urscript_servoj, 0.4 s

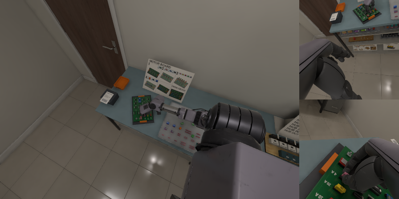R joints -11 26 90 57 -50 -52, 383 -361 46, 4 3 -100, 79 61 5, 0, tips 15 40 123, 21 54 125, 5 52 125, -12 43 56, -28 40 51. L joints 3 47 139 74 -100 -6, 346 279 369, -23 8 -97, -55 81 20, 96, tips 15 12 123, 26 -105 124, 5 -106 125, -16 -106 122, -40 -102 103. Torso joints 660. Base. Head -64 60. Camera 189 -60 936, 22 -45 -87, -90 -44 0
servoj([-0.1951, 0.4547, 1.5716, 0.9885, -0.8651, -0.8991]) # right
rq_move(255) # right
set_thumb([0.015, 0.040, 0.123]) # right
set_index([0.021, 0.054, 0.125]) # right
set_middle([0.005, 0.052, 0.125]) # right
set_ring([-0.012, 0.043, 0.056]) # right
set_little([-0.028, 0.040, 0.051]) # right
servoj([0.0605, 0.8146, 2.4300, 1.2946, -1.7461, -0.1000]) # left
rq_move(0) # left
set_thumb([0.015, 0.012, 0.123]) # left
set_index([0.026, -0.105, 0.124]) # left
set_middle([0.005, -0.106, 0.125]) # left
set_ring([-0.016, -0.106, 0.122]) # left
set_little([-0.040, -0.102, 0.103]) # left
set_torso([0.660])
set_base([0.000, 0.000, 0.0000])
set_head([-1.1178, 1.0489])

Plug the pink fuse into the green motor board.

servoj([-0.2629, 0.3860, 1.6535, 0.7667, -0.7719, -0.8771]) # right
set_thumb([0.019, 0.070, 0.108]) # right
set_index([0.020, 0.039, 0.118]) # right
set_middle([0.005, 0.036, 0.115]) # right
set_ring([-0.012, 0.042, 0.056]) # right
set_little([-0.028, 0.041, 0.052]) # right
servoj([0.0625, 0.8157, 2.4307, 1.2968, -1.7467, -0.0980]) # left
set_base([0.000, 0.000, -0.0003])
